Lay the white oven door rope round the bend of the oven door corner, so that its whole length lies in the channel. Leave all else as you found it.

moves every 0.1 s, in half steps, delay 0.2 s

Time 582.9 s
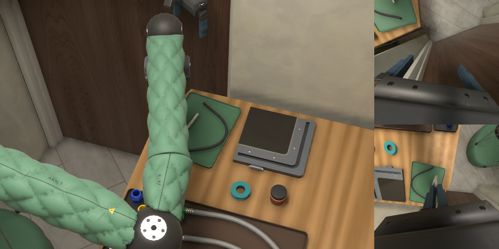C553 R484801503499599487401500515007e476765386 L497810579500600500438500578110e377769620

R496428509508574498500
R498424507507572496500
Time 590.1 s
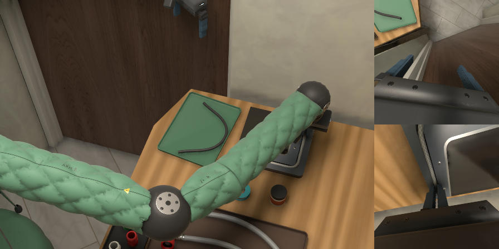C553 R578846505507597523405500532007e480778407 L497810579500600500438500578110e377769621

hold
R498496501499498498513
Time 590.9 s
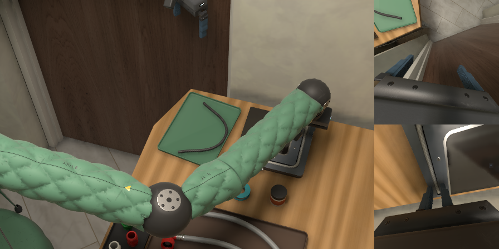C553 R578846506508597523405500531020e480778407 L497810579500600500438500578110e377769621

R488464493498500501540
R477442486492500502540
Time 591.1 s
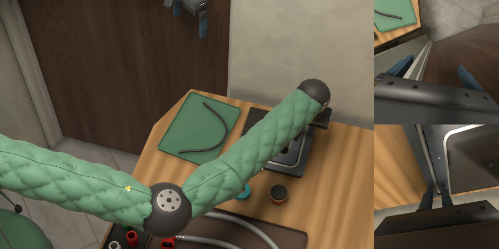C553 R578845506508597523405500531029e480777406 L497810579500600500438500578110e377769621

R465426481487500504540 L496496499
R456418477481500507530e507468504
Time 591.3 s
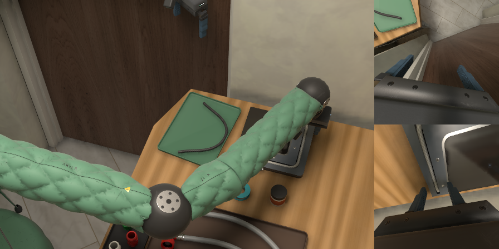C553 R576841505507597521405500531070e480775404 L497810579500600500438500578110e377769621

R451418472476500509500e512462511
R448418469472500510500
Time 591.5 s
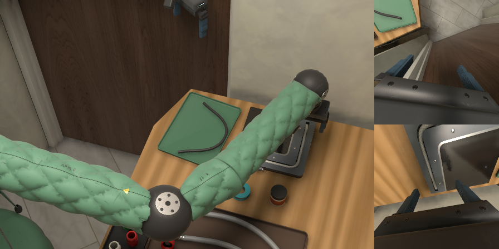C553 R572833503506599516405500531108e480771402 L497810579500600500438500578110e377769621

R446422470470500511500
R446428470468500511500
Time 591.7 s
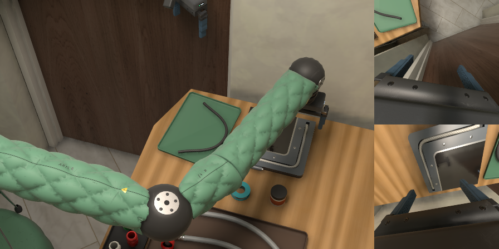C553 R567824500502600506405500531110e481766400 L497810579500600500438500578110e377769621

R451436472470500511500
R458446477474500510500
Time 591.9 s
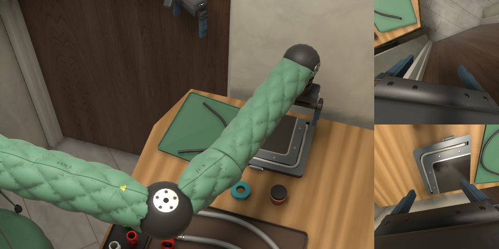C553 R561816496499600495405500531110e481763400 L497810579500600500438500578110e377769621

R468462484481500507500
R481478491489500505500
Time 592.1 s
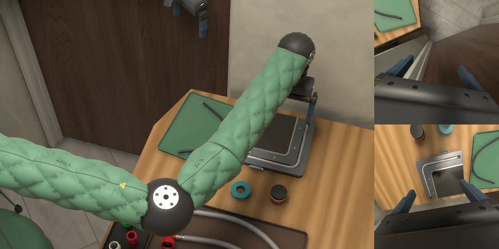C553 R556810493495599484405500531110e482760400 L497810579500600500438500578110e377769621

R491490496494500502500
hold
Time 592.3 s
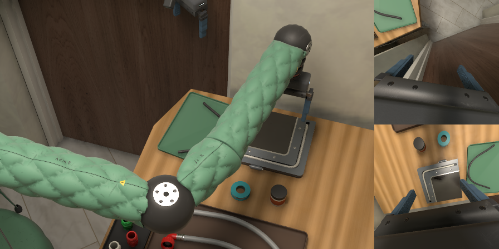C553 R554807492493597479405500531110e482759401 L497810579500600500438500578110e377769621

hold
R496494501
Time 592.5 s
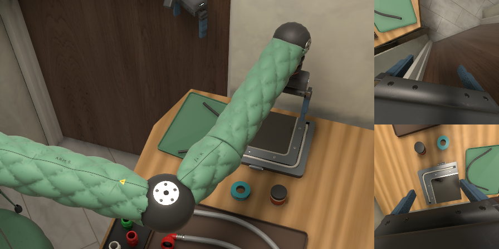C553 R553806491493597477405500531110e482759401 L497810579500600500438500578110e377769621

hold
hold
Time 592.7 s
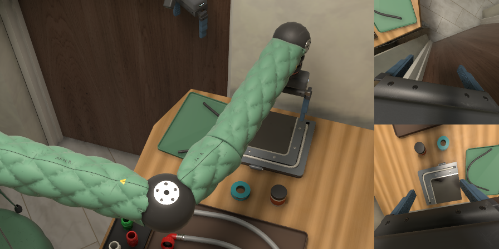C553 R553806491493597477405500531110e482759401 L497810579500600500438500578110e377769621

hold
hold
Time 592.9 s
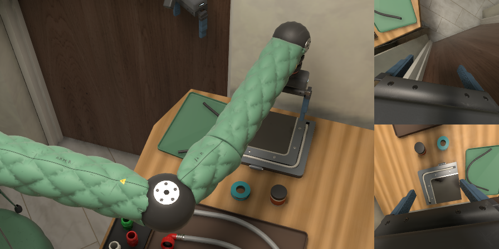C553 R553806491493597477405500531110e482759401 L497810579500600500438500578110e377769621

hold
hold
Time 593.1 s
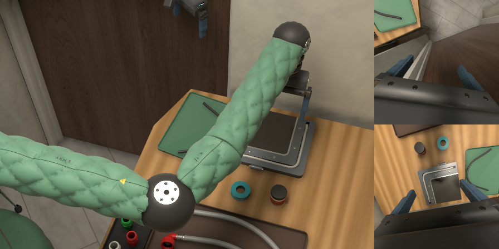C553 R553806491493597477405500531110e482759401 L497810579500600500438500578110e377769621

hold
hold
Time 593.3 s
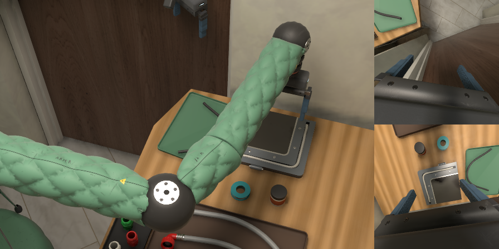C553 R553806491493597477405500531110e482759401 L497810579500600500438500578110e377769621

hold
hold
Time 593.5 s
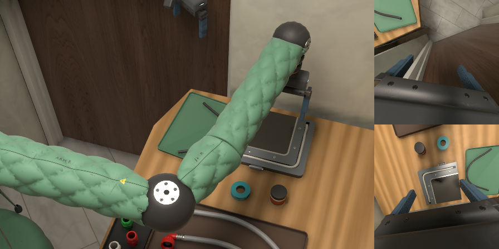C553 R553806491493597477405500531110e482759401 L497810579500600500438500578110e377769621

done
